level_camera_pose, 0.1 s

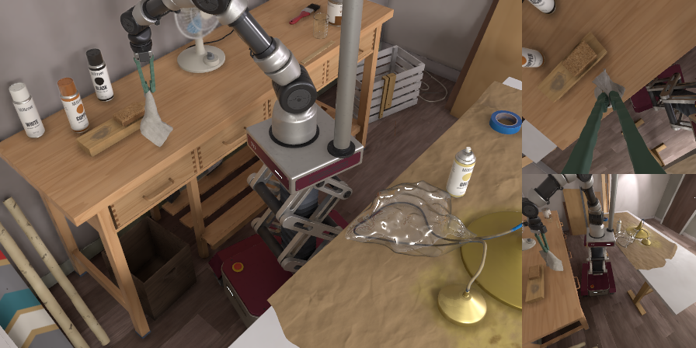R -414 1033 1512, -3 100 4, 96 2 30, 1. Camera 2111, -2 69 72, 100 3 0
R397758628497600504596502530001

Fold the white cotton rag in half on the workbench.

R399758630490599514593504536000
